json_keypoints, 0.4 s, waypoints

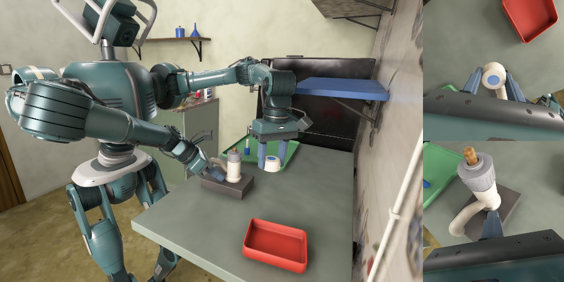R 385 120 950, 44 58 -68, 80 -60 1, 0. L 535 149 1037, 0 0 -100, -54 -84 0, 48. Base. Camera 756 -373 1308, -59 72 -36, 77 64 0
{"right": {"points": [331.3, 50.3, 1031.2, 376.7, 126.4, 949.6, 392.7, 114.5, 949.8]}, "left": {"points": [535.2, 149.6, 1156.9, 517.0, 120.9, 1037.0, 553.8, 177.5, 1036.9]}, "base": [0.0, 0.0, 0.000]}

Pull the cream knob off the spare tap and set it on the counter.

{"right": {"points": [332.6, 50.8, 1018.7, 375.7, 124.8, 934.0, 392.0, 112.5, 934.1]}, "left": {"points": [564.2, 148.6, 1065.3, 551.1, 122.6, 945.4, 578.8, 173.3, 945.3]}, "base": [-0.1, 0.0, 0.000]}
